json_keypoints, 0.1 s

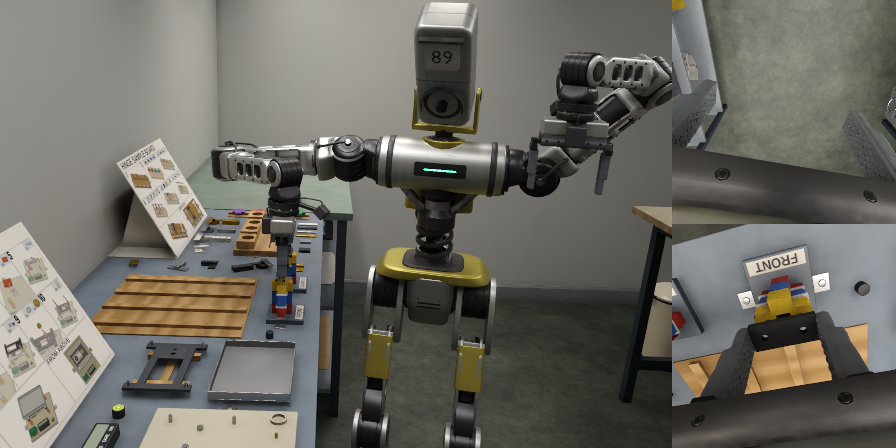R 309 -312 116, 0 0 -100, 98 22 0, 54. L 326 238 351, 0 0 -100, 0 100 0, 110. Base. Camera 1494 40 595, -94 -19 -29, -21 98 4
{"right": {"points": [308.1, -311.4, 235.9, 272.6, -319.7, 115.8, 344.7, -303.8, 116.1]}, "left": {"points": [325.9, 238.0, 471.3, 325.9, 303.0, 351.3, 325.9, 173.0, 351.3]}, "base": [0.0, 0.0, 0.000]}

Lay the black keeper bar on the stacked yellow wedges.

{"right": {"points": [308.1, -311.4, 233.9, 277.5, -318.7, 113.8, 339.8, -304.9, 114.1]}}
